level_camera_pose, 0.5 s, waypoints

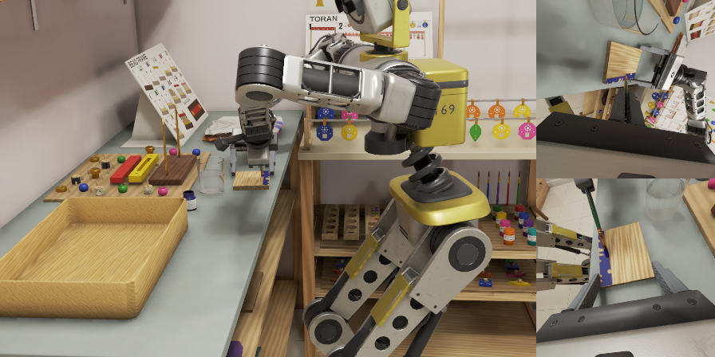R -62 574 1851, -3 67 -74, -100 0 3, 89. L -38 503 1715, 2 64 77, 2 -77 64, 5. Base. Camera 591, -1 31 95, 100 4 0
R484644713497567426400500503089 L491626679502564577502423564005 B500500500

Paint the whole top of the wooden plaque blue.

R484644713497567426400500503079 L490626673502564577502423564000
